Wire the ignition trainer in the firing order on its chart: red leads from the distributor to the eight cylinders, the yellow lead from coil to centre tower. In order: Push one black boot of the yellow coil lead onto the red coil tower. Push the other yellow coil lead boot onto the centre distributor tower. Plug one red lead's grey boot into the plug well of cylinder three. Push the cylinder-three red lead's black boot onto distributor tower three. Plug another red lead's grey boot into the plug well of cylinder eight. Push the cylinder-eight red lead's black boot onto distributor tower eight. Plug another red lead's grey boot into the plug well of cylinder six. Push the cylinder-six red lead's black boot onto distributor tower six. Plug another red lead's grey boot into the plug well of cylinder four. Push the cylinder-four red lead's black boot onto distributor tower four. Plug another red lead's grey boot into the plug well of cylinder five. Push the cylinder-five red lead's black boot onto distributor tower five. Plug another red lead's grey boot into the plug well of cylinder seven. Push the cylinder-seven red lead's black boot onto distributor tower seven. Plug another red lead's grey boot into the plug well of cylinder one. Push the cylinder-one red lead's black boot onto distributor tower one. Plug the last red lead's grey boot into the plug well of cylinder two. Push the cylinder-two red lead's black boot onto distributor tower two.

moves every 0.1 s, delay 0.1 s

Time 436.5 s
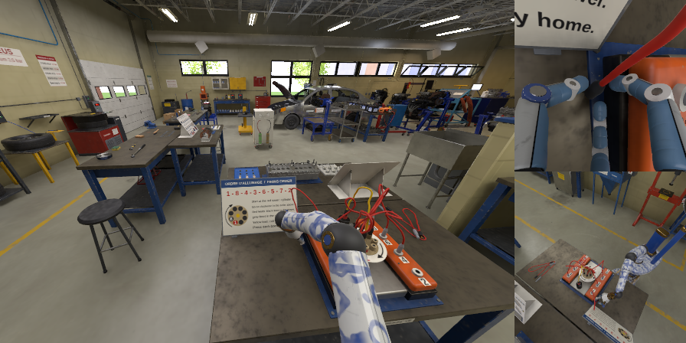C527 R555678414545579542586472458031t500475646i519508646m479512646e550587323

Ri503505501
hold
R502500500501500499500i502505501
R501500500504500498500t500503499i497501500m504498499
R501500499507500496500t500507498i492499498m509495497
R501499498508500494500t500511496i488496496m513493494
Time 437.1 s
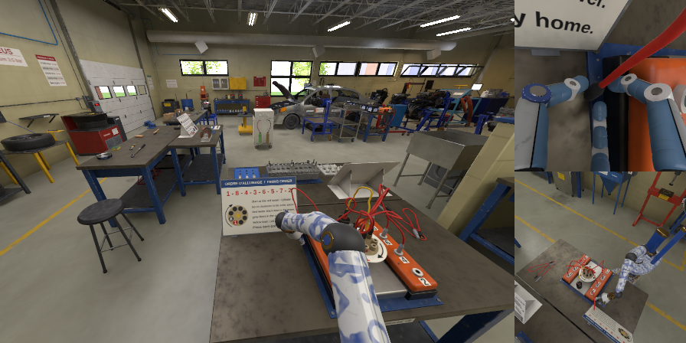C527 R555678415547576545586472457028t500477646i518508645m480511646e548586323

R499499499508500494500t500499501i504505502m498502501
Rt500495502i509505504m493504503
Ri511506504m491505504
Ri508505503m496502502
Rt500499500i507505502m499500500
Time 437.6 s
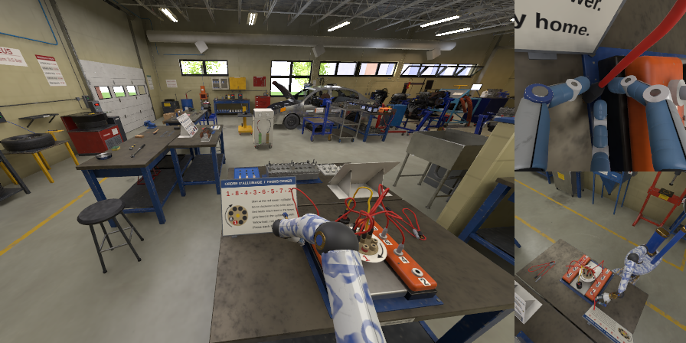C527 R555677415551569551584471455030t500476647i518510646m479512647e545585322

Rt500501500
Ri506505503
Rt500503500i501502502m503499500
Rt500508500i494498501m507496500
R502501500500500500500t500505500i496500500m504498500
Rt500508497i489496496m509495496
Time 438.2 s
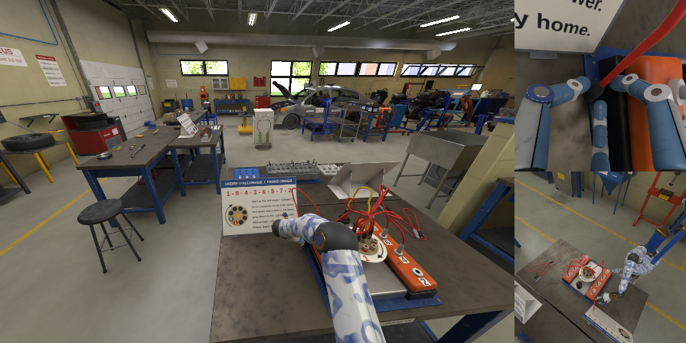C527 R554677415551569551584471455027t500479647i519509647m482511647e545585322

R501501499t500517492i479489488m520488488
Rt500525486i470484479m529483479
Rt500525486i473483479m527483480
Rt500522488i480486485m518486486
Rt500517491i487490491m512490492
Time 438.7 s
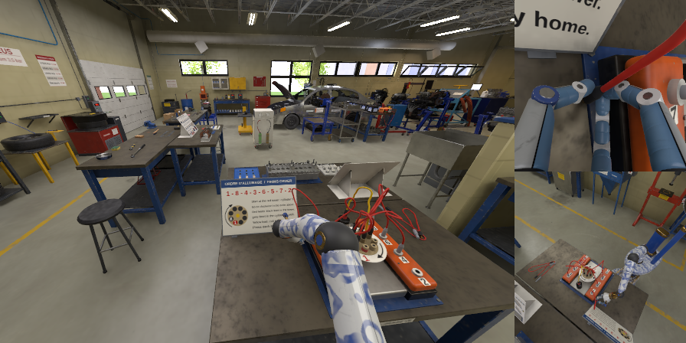C527 R555678414551569551584471455006t500484646i507506642m494506642e545585322

hold
Ri486490491
Rt500517491m512490491
R500501499
hold
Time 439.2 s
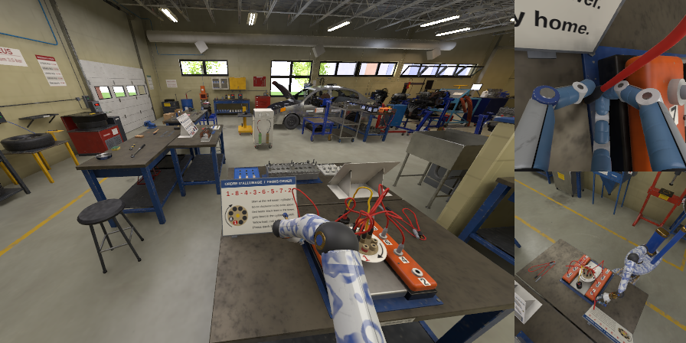C527 R555678414551569551584471455007t500484646i507506643m494506642e545585322

hold
Rt500520489i483488487m515488488
Rt500522488i480487485m517487486
Rt500524486i478485482m520485484
Re509504501
Rt500524486e521509503
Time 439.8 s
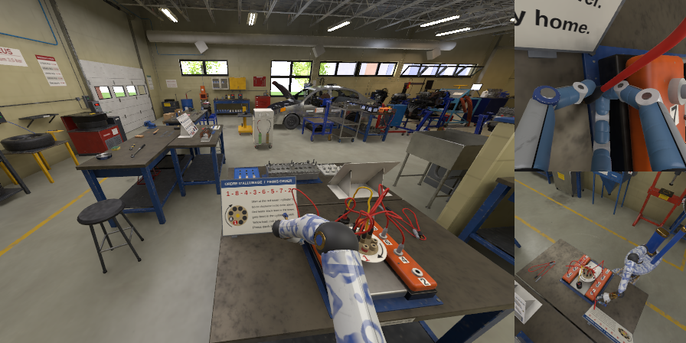C527 R555678414551569551584471455006t500485646i507506643m495506642e545585322

Re528512503
Re531516504
R500501500e530519503
Re530523503
Re528524502
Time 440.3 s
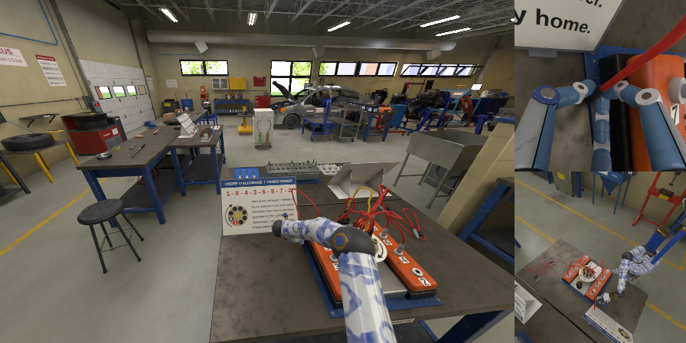C527 R555678414551569551584471455005t500485646i507506643m495506642e558591324

R501493497504504502500e521513499
R500484492509509506500e514496494
R499476489512512508500e509486492
R499474487512513508500
R499471487511511506500
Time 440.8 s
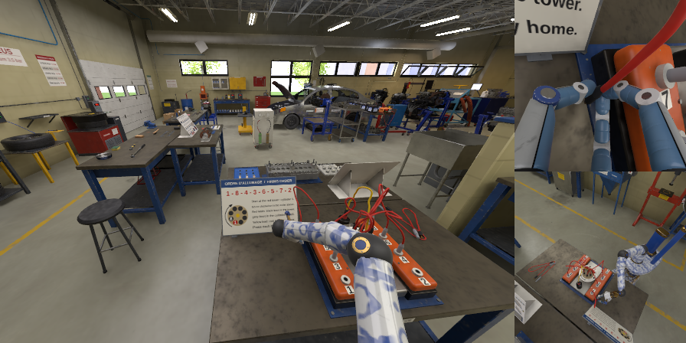C527 R554672411552567553581482444005t500485646i507506643m495506642e568594322

R499466487509508503500
R499460487507504501500
R500455487505501498500e503472482
R500452486503500497500e502472481
R500452486503499496500e500471479
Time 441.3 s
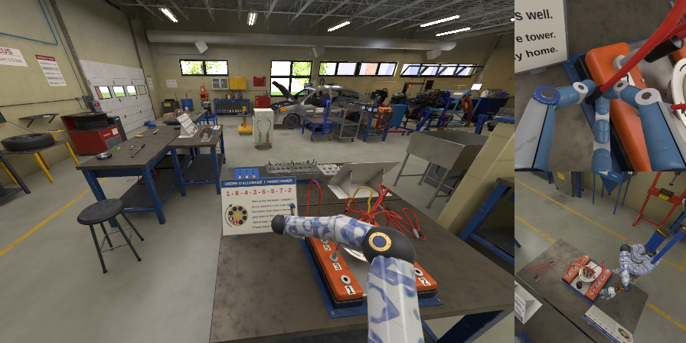C527 R554650403555561557575496433005t500485646i507506643m495506642e571578312

R500452486503499496500e498471478
R500452487504499496500e497473477
R504452488504499496500e499473474
R509453488504498496500e502474471
R514455489503497497500
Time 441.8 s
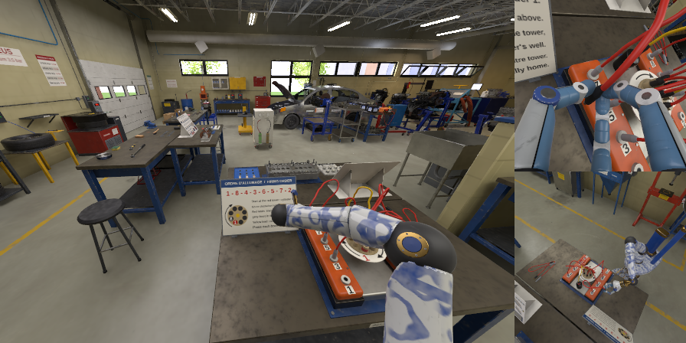C527 R555625397557553563576495435005t500485646i507506643m495506642e571563299

R519456490503496497500
R521455490504496497500
R521454490504496497500e503480462
R521455490504495497500e503483462
R522456491504495497500
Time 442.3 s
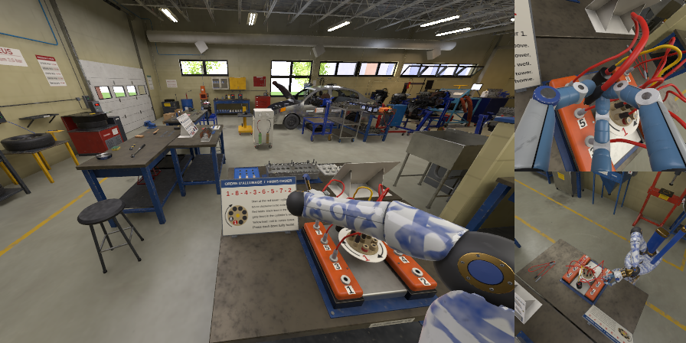C527 R565601391555546570580495441005t500485646i507506643m495506642e573551279

R526462489504494497500
R531470487503492498500e509491458
R539481484502489498500e524500456
R546489482502487499500e537511455
R549493481502486499500e545520456
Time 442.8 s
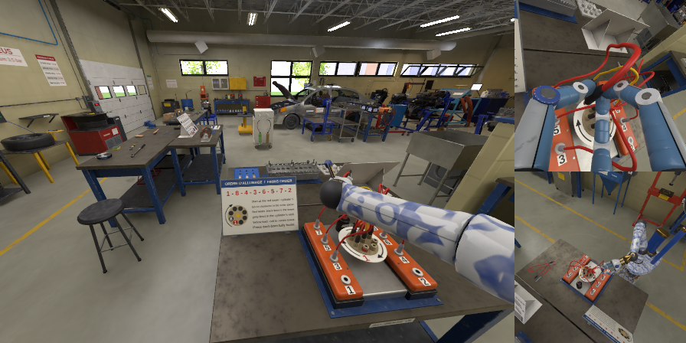C527 R580586385544541580588494454005t500485646i507506643m495506642e581549256

R548494481503485499500
R548498480502485500500
R546502477501485500500
R542507474501485500500
R539513471500484500500
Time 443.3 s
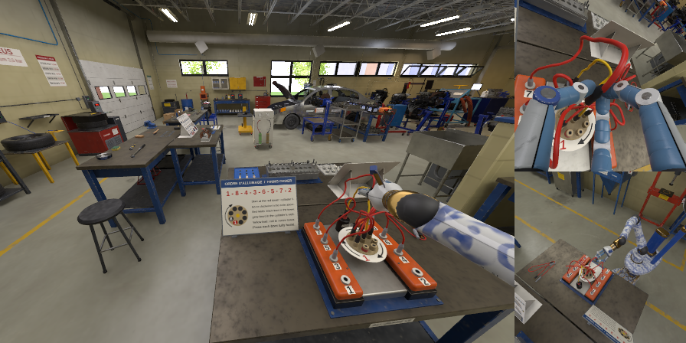C527 R604585374522538590597494478005t500485646i507506643m496506642e602566235

R537518470499484500500
R534522472498485501500
R526530479497488501500
R518538489496491501500
R511546497495493500500
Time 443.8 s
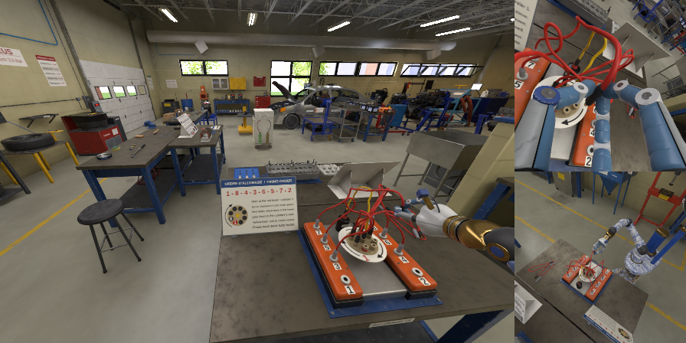C527 R620596360500541591600494503005t500485646i507506643m496506642e619596225

R507549501495495500500
R505550502496497500500
R504549502496497500500
R503535501496498500500
R502516501
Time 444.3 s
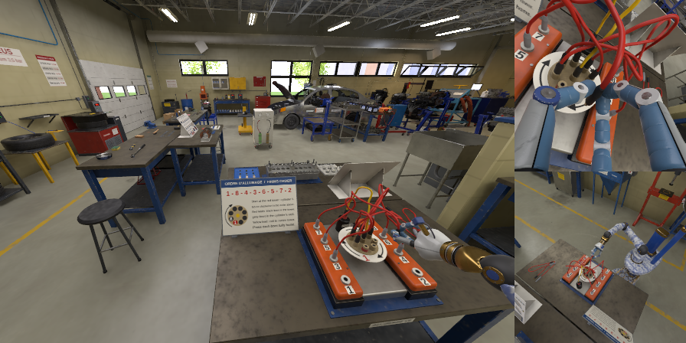C527 R623621360493547588599494511005t500485646i507505643m496506642e623609226

hold
hold
hold
R502507510502503501500
R505516521504507501500
